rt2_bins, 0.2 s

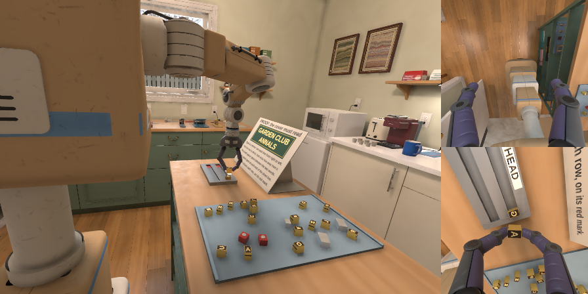R 363 -525 82, -1 1 -100, -35 -94 -1, 19, tips 0 -18 146, 0 17 146. L 400 89 341, 0 0 -100, 0 -100 0, 126, tips 0 75 146, 0 -74 147. Base. Camera -433 -235 416, 92 -28 -27, -28 -96 6

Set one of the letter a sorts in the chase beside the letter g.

0 144 126 125 127 130 174 249 128 128 128 128 128 128 128 128 128 128 128 128 0 128 128 128 128 128 128 128 128 128
